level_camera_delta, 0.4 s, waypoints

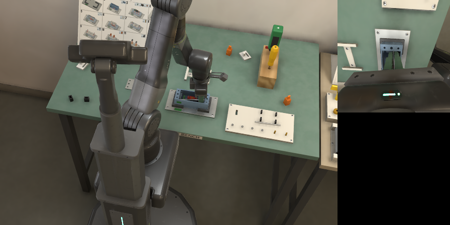R 158 1375 1093, 8 100 0, -7 1 -100, 5. Base. Camera 1432, 1 80 60, 100 -2 0

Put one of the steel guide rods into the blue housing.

R500501500499501500510 B500500500
